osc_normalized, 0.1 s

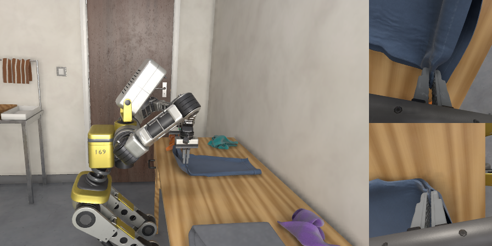R 332 -20 844, 0 -1 -100, -100 3 0, 5. L 337 218 844, 0 0 -100, -100 1 0, 7. Base. Camera 50 -1293 1363, 20 95 -24, 98 -19 5

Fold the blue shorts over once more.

[0.048, -0.001, 0.050, 0.000, 0.000, 0.000, 1.00, 0.053, 0.001, 0.049, 0.000, 0.000, 0.000, 0.91, 0.000, 0.000, 0.000]
